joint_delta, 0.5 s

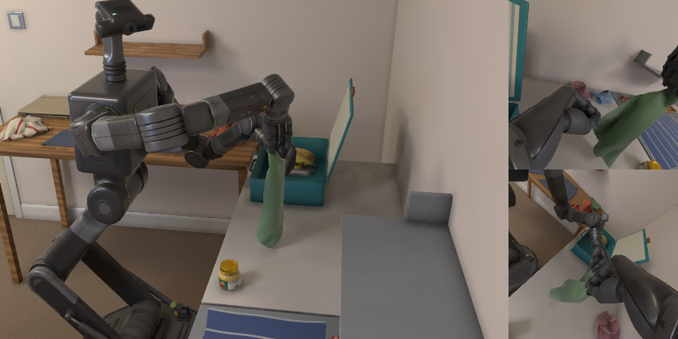R joints 115 37 -103 84 136 -70 -54, 476 -101 339, 1 -1 -100, -10 100 -1, 0, tips 14 44 124, 22 49 125, 4 52 126, -12 47 122, -28 49 110. L joints 24 18 -19 114 45 -59 58, 496 26 218, 7 -88 -48, -100 -6 -4, 0, tips 15 -41 125, 21 -52 126, 3 -45 124, -13 -47 122, -28 -49 109. Torso joints 307. Base. Camera 648 -1471 951, -14 89 -44, 99 16 0

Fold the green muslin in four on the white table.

R517551466553492608621500t507538477i496477488m501487492r500500500l500500500 L532510492523468443525501t507460476i497525488m503510495r500500500l500500500 T499 B500500500
